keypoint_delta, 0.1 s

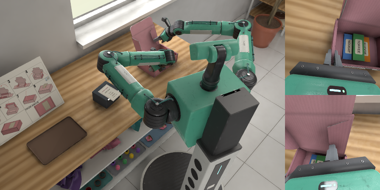R 149 1169 1567, -62 72 31, 44 -1 90, 0. L 122 1236 1353, -40 82 41, 70 0 71, 9. Base. Camera 1293, 4 74 67, 100 -5 0

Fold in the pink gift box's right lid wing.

R497503502498501497502500505 L500500499495500495507500508 B500500500
